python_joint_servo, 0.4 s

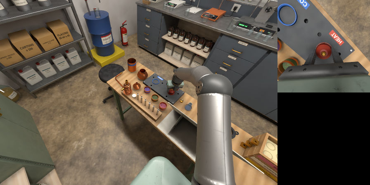R joints -35 60 6 72 -5 39 -9, 567 427 43, 11 13 -99, 77 -64 0, 49. Torso joints 542. Base. Head 46 53. Camera -16 203 765, 42 43 -80, 71 -70 0
arm.servo_j([-0.615, 1.039, 0.098, 1.260, -0.081, 0.677, -0.158])
arm.gripper.move(0.049)
torso.move(0.542)
base.move(0.000, 0.000, 0.000)
head.move(0.796, 0.921)

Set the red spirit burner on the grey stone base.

arm.servo_j([-0.614, 1.041, 0.098, 1.259, -0.081, 0.676, -0.159])
arm.gripper.move(0.059)
